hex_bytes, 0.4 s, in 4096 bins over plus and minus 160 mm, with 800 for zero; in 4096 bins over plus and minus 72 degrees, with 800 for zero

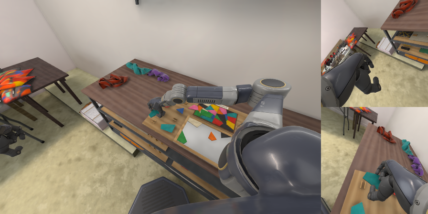R -36 511 385, -13 98 -12, -68 0 73, 22, tips 16 20 106, 17 71 107, 6 44 73, -10 40 65, -21 39 58. L -526 405 158, 0 100 0, 51 -1 -86, 18, tips 16 -23 106, 17 -70 107, 6 -44 74, -10 -40 66, -21 -39 60. Base. Camera 1415, 0 76 65, 100 0 0

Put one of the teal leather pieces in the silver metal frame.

800800800800800800C80800800800800800800800800800800800800800800800800800800800800800CED8008008008008008008008008008008008008008008008008007E9
